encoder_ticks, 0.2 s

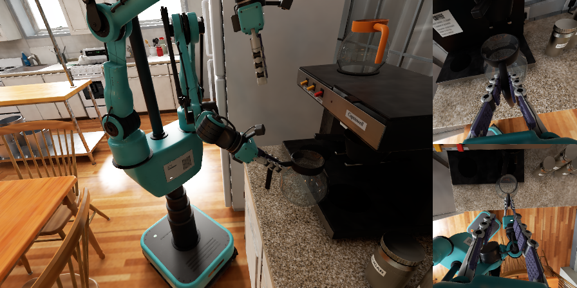R joints -22 14 71 1 78 -9, 538 28 483, 18 10 -98, 50 -86 0, 44. L joints -33 31 135 -53 81 83, 604 42 200, 56 57 -60, 71 -70 -1, 16. Torso joints 248. Camera 864 -482 643, -61 60 -52, 73 68 -7
1801,2206,2853,2065,2939,1950,44,1668,2404,3588,1446,2972,2992,16,248

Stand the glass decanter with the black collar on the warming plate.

1801,2204,2853,2065,2939,1950,44,1689,2425,3578,1441,2948,2979,0,248
